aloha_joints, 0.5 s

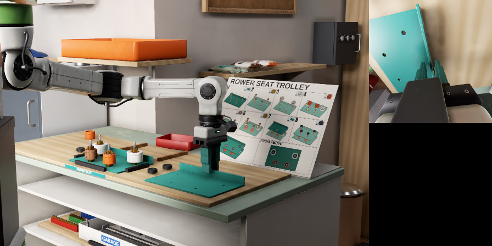R joints 34 77 85 79 -76 -92 -155, 455 -528 44, 0 0 -100, 67 -74 0, 24. Torso joints 427. Base. Camera -1092 -309 449, 98 -9 -17, -9 -100 0
[0.600, 1.336, 1.484, 1.378, -1.327, -1.610, -2.702, 0.25, 0.427, 0.000, 0.000, 0.000]

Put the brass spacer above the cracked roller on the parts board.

[0.451, 1.415, 1.426, 1.566, -1.415, -1.710, -2.733, 0.28, 0.427, 0.000, 0.000, 0.000]
